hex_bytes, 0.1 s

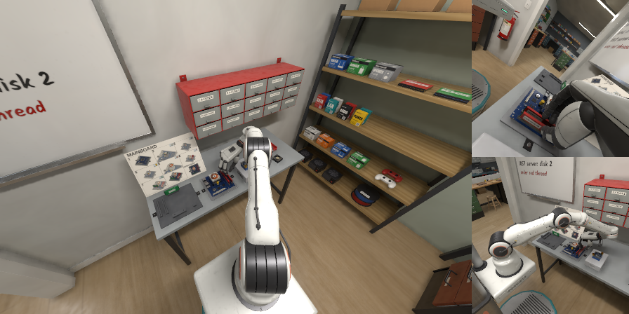R -57 809 699, -19 98 -10, -82 -21 -53, 13, tips 21 45 176, 34 79 178, 10 79 177, -14 60 80, -30 59 72. Base. Camera 881, 0 70 72, 100 0 0

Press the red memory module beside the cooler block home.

7FE8077CD8287D9888D328007B380080084080080084D80080080080080D80D800800800800
